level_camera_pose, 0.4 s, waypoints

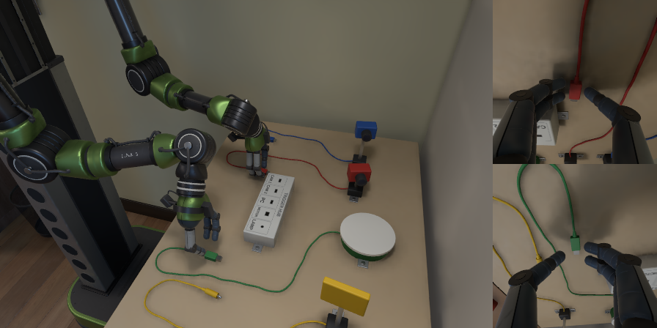R -128 644 496, 12 99 -4, 37 0 93, 28, tips 0 -23 146, 12 22 146, -12 22 146. L 10 685 802, 11 99 -5, 39 0 92, 27, tips 0 23 146, 12 -22 147, -12 -22 147. Base. Camera 705, -3 64 77, 100 5 0
R468661374512599496537500593028t500500500i500500500m500500500 L503671450511599495539500592027t500500500i500500500m500500500 B500500500

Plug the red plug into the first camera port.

L502673451512599495539500592023t500496500i500503500m500504500
